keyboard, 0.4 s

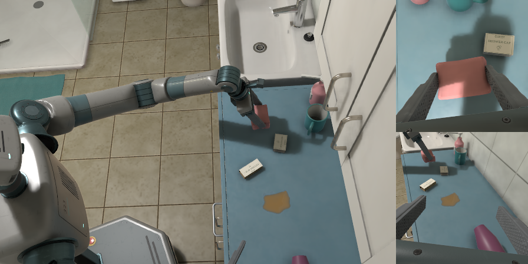R 79 1042 215, 38 51 77, 89 2 -45, 128. L 114 1236 774, 43 90 2, 5 0 -100, 84. Camera 2156, -8 86 50, 100 9 0

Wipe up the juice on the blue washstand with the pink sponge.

L> d35 s81 q2 l1 x1
